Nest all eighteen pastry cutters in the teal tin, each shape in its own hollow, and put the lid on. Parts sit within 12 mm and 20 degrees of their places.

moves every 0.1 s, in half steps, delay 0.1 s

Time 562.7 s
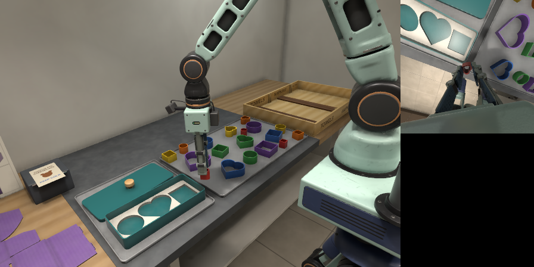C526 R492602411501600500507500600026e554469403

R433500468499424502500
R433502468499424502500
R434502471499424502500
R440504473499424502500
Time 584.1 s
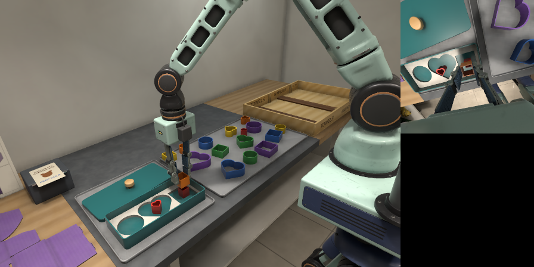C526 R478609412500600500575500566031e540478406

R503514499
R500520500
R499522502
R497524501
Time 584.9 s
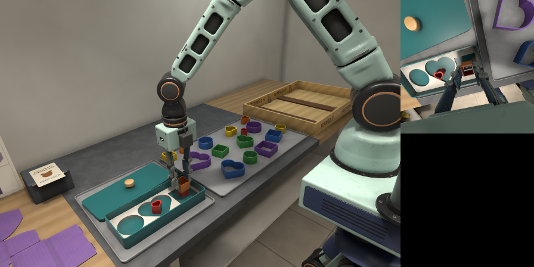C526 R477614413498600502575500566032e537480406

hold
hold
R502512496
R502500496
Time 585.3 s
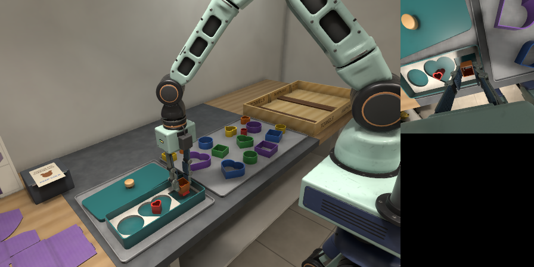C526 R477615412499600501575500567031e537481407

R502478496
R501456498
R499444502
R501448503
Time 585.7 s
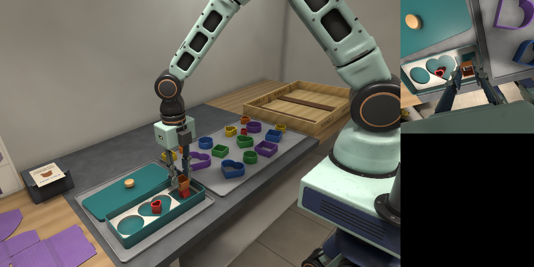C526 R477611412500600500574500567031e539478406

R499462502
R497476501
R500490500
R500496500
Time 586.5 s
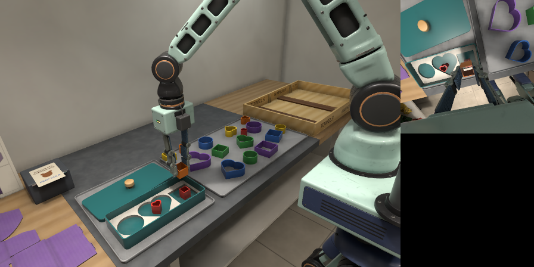C526 R477601412500600500574500567031e544475405

R518476542
R533488576
R543496600
R550498613
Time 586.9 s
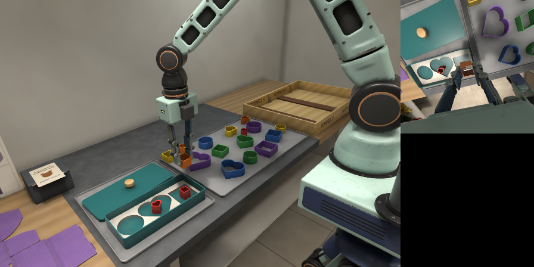C526 R481597421500600500574500567031e549473407

R552500618
R553504621
R553506621
R551506620500500500500
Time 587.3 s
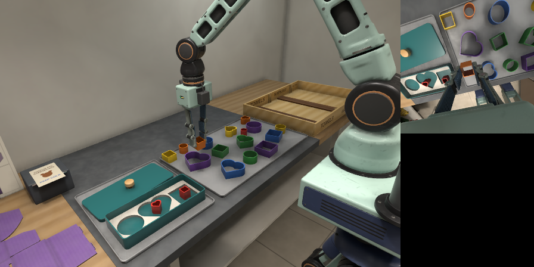C526 R492597447500600500574500567031e554473416

R551504620e522518557
R552506618
R552510618
R549516615
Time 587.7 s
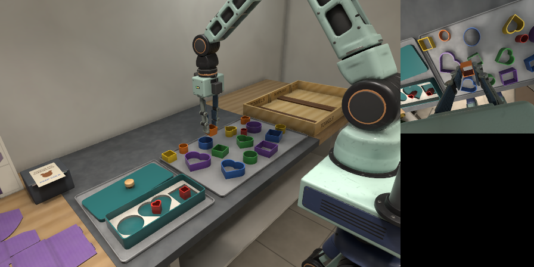C526 R503598473500600499574500567031e558477428

R541530595
R529538569
R517538539
R507530519
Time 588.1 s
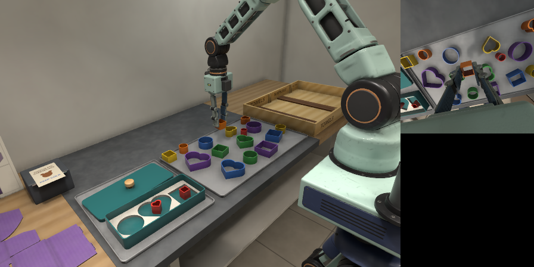C526 R512605495500600499574500567031e560486441

R502516505
hold
R499500497
hold
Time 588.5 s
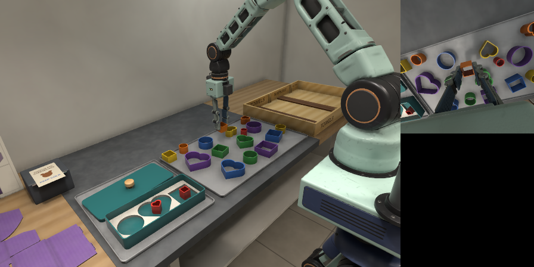C526 R513608496500600500574500567031e559487442

hold
hold
R500506500496500498500
R500512500495500496500
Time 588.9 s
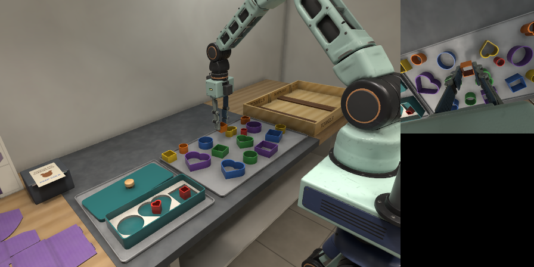C526 R513608496500600500574500567031e559487442

R500518500493500492500
R501520498489500490500
R501528498489500490500
R500532500489500490500
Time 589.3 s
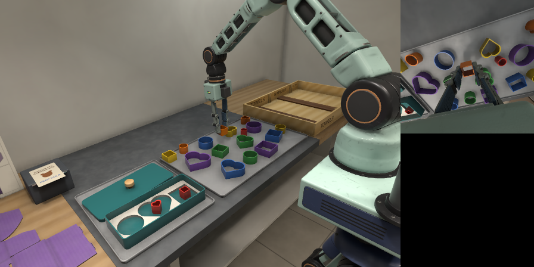C526 R513612496506600493574500567031e556492445

R500534500
R500532500
R500524500
R500516500
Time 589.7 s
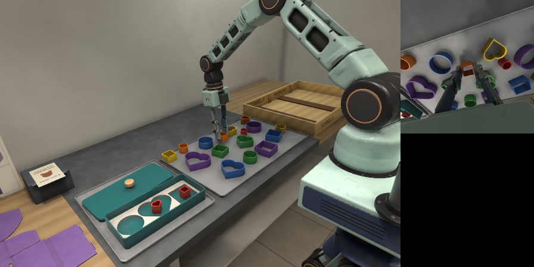C526 R513620496510599489574500567031e553499449

R500510500
R500506500
hold
hold
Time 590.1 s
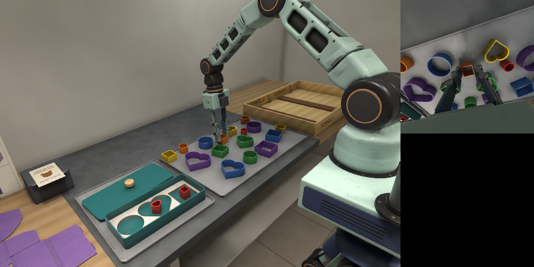C526 R513621496510599489574500567031e552500450

hold
R500500500500500500513
hold
hold
hold
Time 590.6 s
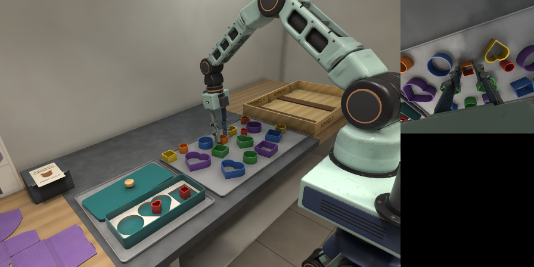C526 R513621496510599489574500567042e552500450

hold
hold
R500494500
R500486500
R500476500503500504500
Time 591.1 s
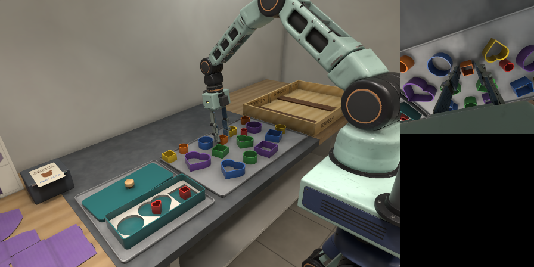C526 R513621496510599489574500567044e552499450

R500472500505500504500
R503470499509500509500
R504470497513500511500
R504474497511500510500
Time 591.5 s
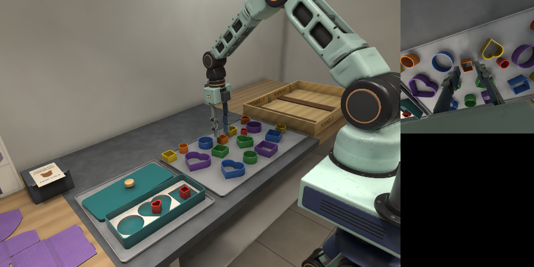C526 R514614496504600496574500567044e557491445

R501484498507500508500
R500494500505500504500
hold
hold
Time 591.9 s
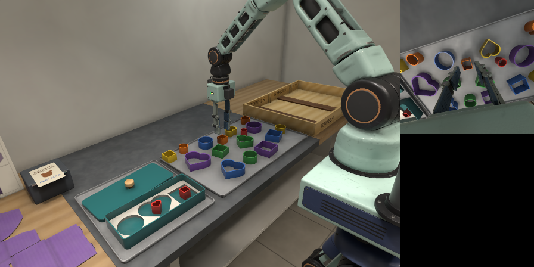C526 R514612495500600500574500567044e559488442

hold
R500508500500500500497
R497518501500500500497
R497528501500500500497
R499534502
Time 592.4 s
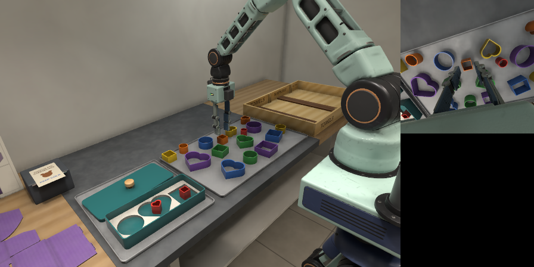C526 R513614496500600500574500567041e558489444

R500534500
R500530500500498500483
R500518500
R500508500500500500500
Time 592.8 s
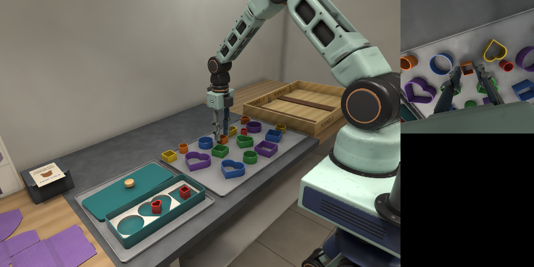C526 R513620496500600500574500567035e556492446

hold
hold
R500486500
R500468500500500500490
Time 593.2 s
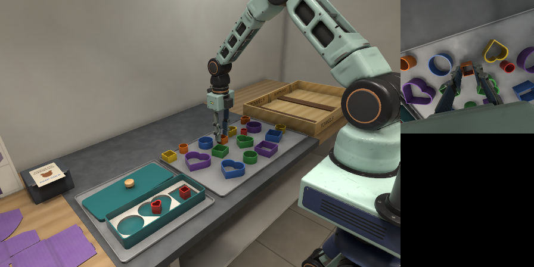C526 R513621496500600500574500567031e556493446

R501440498
R496424489
R480436453
R463460411
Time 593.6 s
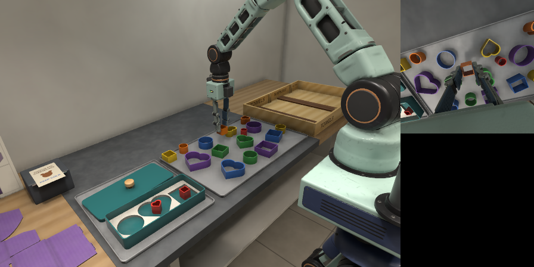C526 R513608494500600500574500567031e559487441

R453480386
R450490383
R452498384
R452500384
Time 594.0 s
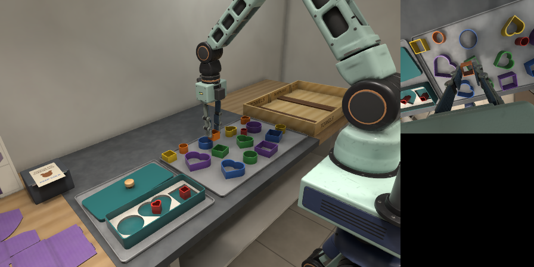C526 R501604466500600501574500567031e555477426

R452500382
R450500383
R452500384e481494462
R452500384
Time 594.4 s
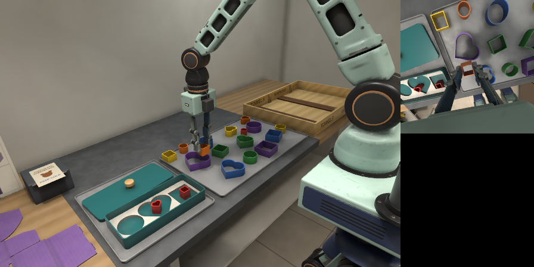C526 R492604444500600500574500567031e552475417

R453504386
R453510391
R462518408
R471524431500498500500
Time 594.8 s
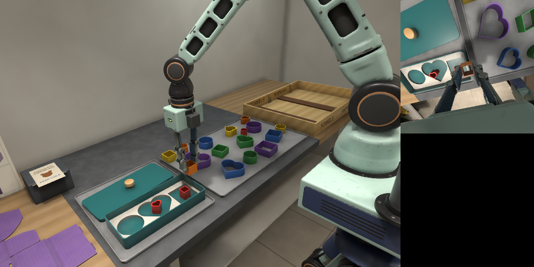C526 R482605419500600500574500567031e546475409

R481524456
R491522478
R496514494
hold
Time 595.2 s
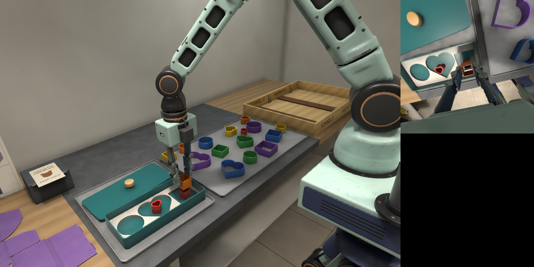C526 R479610411500600500573500568031e540477405

hold
hold
R501504498
R501508498
R500514500
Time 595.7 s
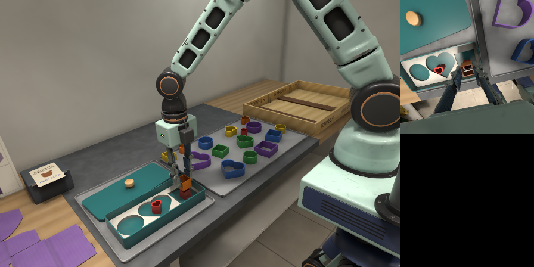C526 R479611411500600500573500568031e539478405

R500518500
R500516500
R500514500
R497510501
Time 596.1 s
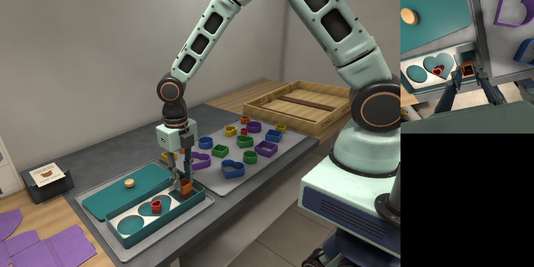C526 R479614411500600500573500568031e538479406

R494506504
R492502507
R492502507
R496502505
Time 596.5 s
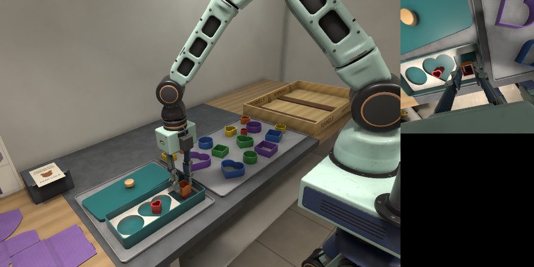C526 R478616411500600500573500568031e536481406

R497504501
R499510502
R500514500
R500516500
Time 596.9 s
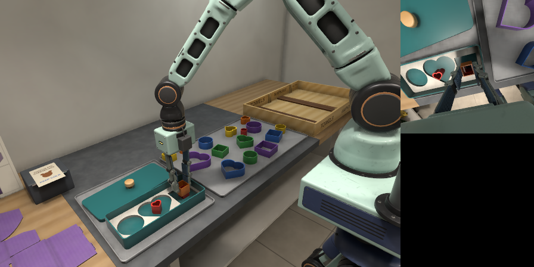C526 R477617412500600500573500568031e535482407

R500514500
R500510500
R500504500
hold
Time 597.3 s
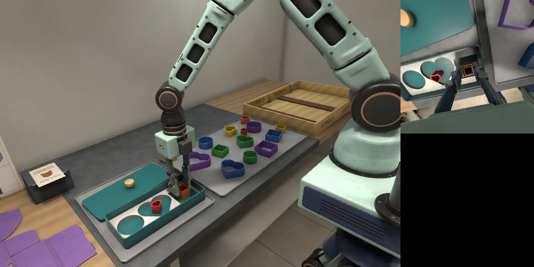C526 R477620412500600500573500568031e534483407

hold
R500500500500500500512
hold
hold
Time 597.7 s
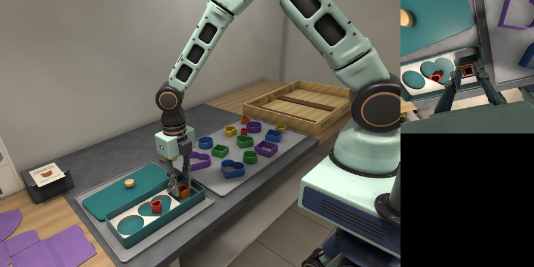C526 R477620412500600500573500568038e534483407

hold
R500490500500496500500
R500474500500492500500
R505454507500484500508
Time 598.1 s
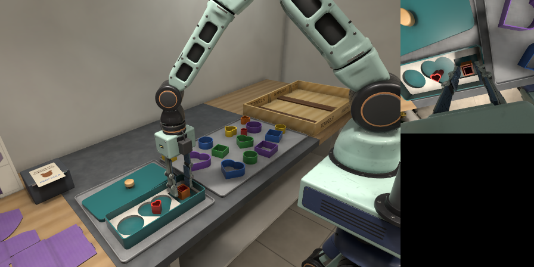C526 R477617412500600500571500570043e535482407

R510438520500476500500
R527444551498470499500
R547466587498464499500
R560488611498462499500
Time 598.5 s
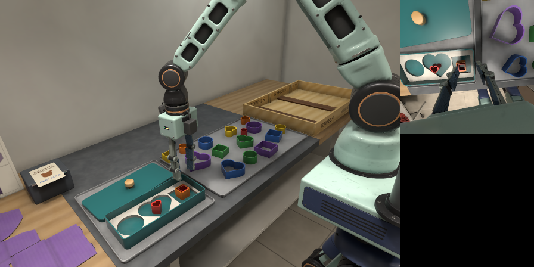C526 R481607420500600500557500582051e543477409

R562498616500462500500
R562502616500462500500
R564504617500462500500
R564506617500462500500
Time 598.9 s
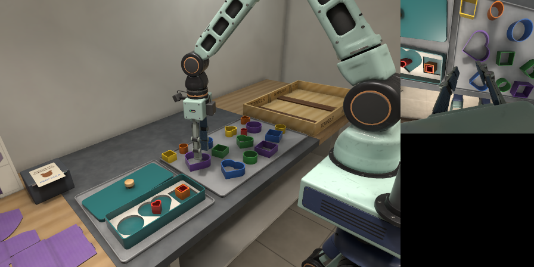C526 R494606446499600500531500595051e553476420

R562506616501462498500e542516560
R561504618501462498500
R563506619500462500500
R562506616500462500500
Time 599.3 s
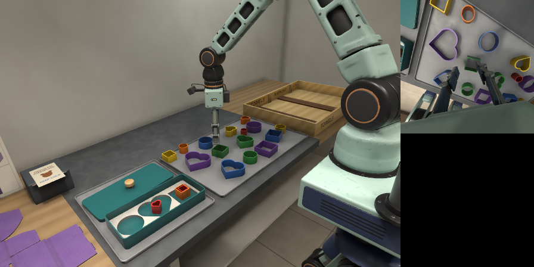C526 R508607471500600499503501600051e562479434

R562504616502462501500
R563504619502462501500
R563506619500460500500
R561506618500460500500
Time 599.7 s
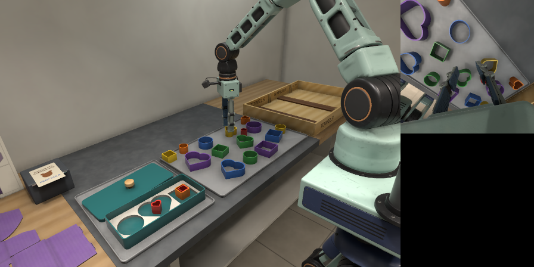C526 R522608497500600499475501597051e572486446

R560506615502462501500
R562504616502462501500
R560504615502462501500
R555506606503464499500
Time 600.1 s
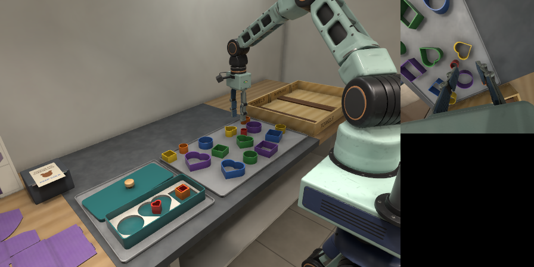C526 R535609523500600499448501585051e580498458

R548508590503468499500
R532510567502472501500
R519512543502480501500
R509510522503490499500
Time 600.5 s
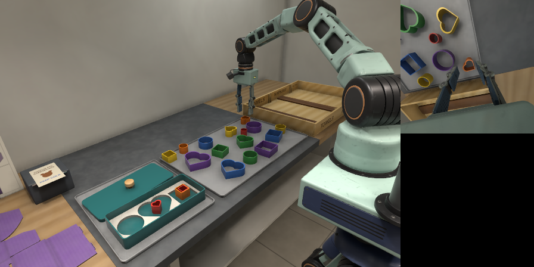C526 R544611541500600499430501571051e583512467

R505504509
hold
hold
hold
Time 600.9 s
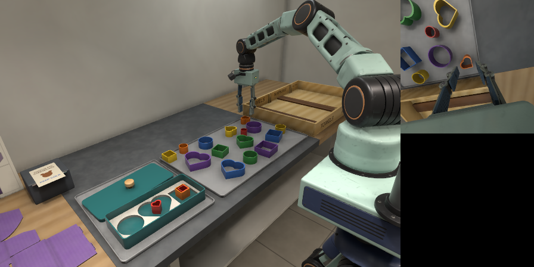C526 R545612542500600500428500569051e583515468

R498510495
R498518490
R499528493
R501532498
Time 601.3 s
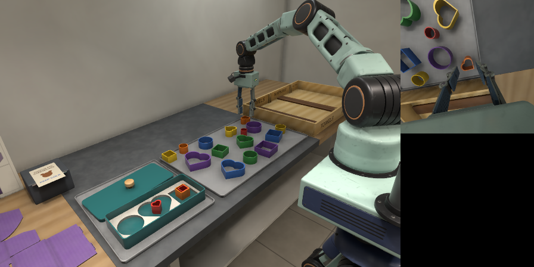C526 R545615541500600500428500569051e583515468

R500532500
R500526500500500500480
R500516500
hold
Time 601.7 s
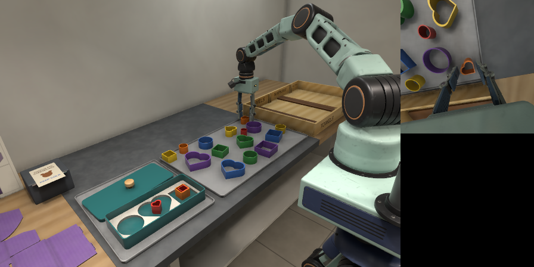C526 R545621541500600500428501569044e582518469

R500500500
hold
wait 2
R500500500500500500490
hold
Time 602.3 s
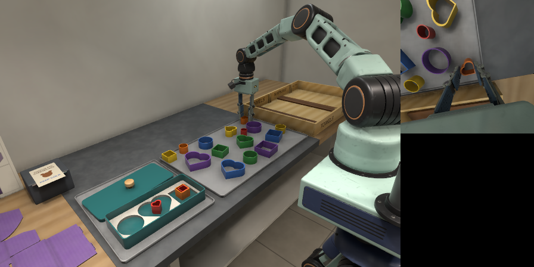C526 R545621541500600500428500570038e582518469

hold
R500482500
R500462500
R497436496500504500500
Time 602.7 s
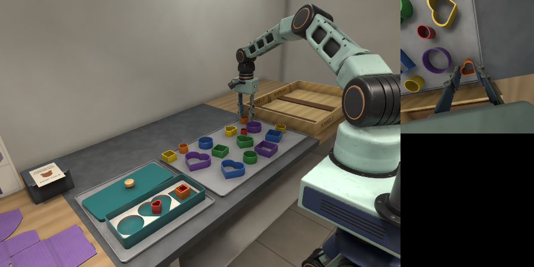C526 R545619541500600500428500569038e583516468

R492424485500510500500
R470438448500524500500e502434468
R446462410500538500500
R435484391500546500500
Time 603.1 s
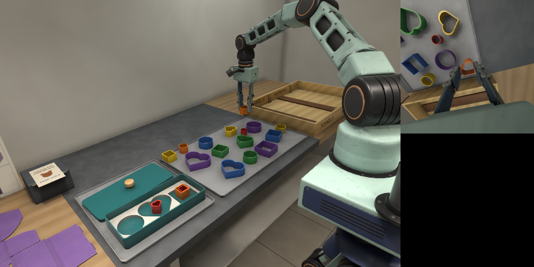C526 R542606536500600500435500576038e583506464

R433492386498552499500
R433498386498552499500
R432500388498552499500
R432500388498554499500
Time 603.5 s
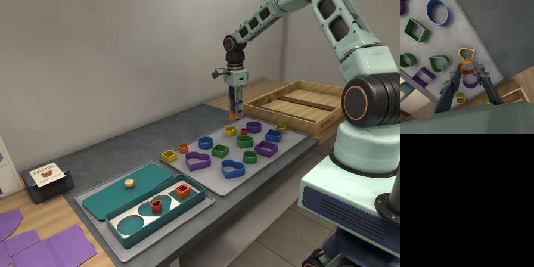C526 R526604509500600501471499596038e574488449

R432498388497554501500
R432498388500554500500
R433500386500554500500
R432500388498552499500
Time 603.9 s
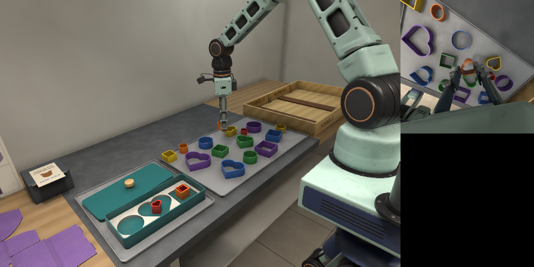C526 R511604484500600501512499599038e564480437

R433500390498552499500
R432500388500554500500
R433500386500554500500
R432498388500554500500
